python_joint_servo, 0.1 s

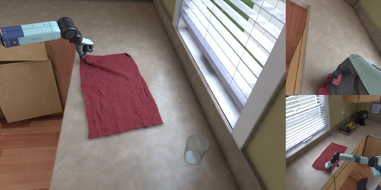R joints 53 -60 114 57 76 60 -43, -150 731 958, 0 0 -100, -39 92 0, 0, tips 16 40 123, 17 54 124, 7 45 63, -10 43 56, -22 42 51. Camera 808 187 1614, -51 56 -65, 70 72 7
arm.servo_j([0.925, -1.040, 1.995, 0.993, 1.321, 1.039, -0.743])
arm.gripper.move(0.000)
arm.move_thumb(0.016, 0.040, 0.123)
arm.move_index(0.017, 0.054, 0.124)
arm.move_middle(0.007, 0.045, 0.063)
arm.move_ring(-0.010, 0.043, 0.056)
arm.move_little(-0.022, 0.042, 0.051)

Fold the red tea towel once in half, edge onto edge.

arm.servo_j([0.950, -1.012, 2.010, 0.989, 1.325, 1.080, -0.815])
arm.move_thumb(0.017, 0.051, 0.119)
arm.move_index(0.019, 0.043, 0.120)
arm.move_ring(-0.010, 0.044, 0.056)
arm.move_little(-0.021, 0.041, 0.051)
